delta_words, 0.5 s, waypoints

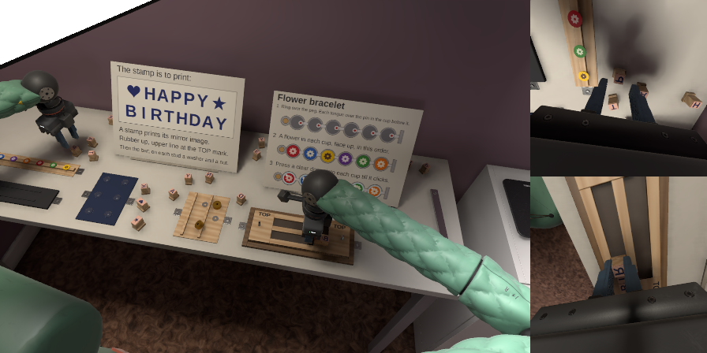R 145 871 507, -1 100 0, 17 0 99, 17. L -603 854 832, 0 100 0, 36 0 93, 36. Camera 1724, 2 78 63, 100 -3 0

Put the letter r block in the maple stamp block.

R right 4 down 10 tipaway 0 close 17 L right 0
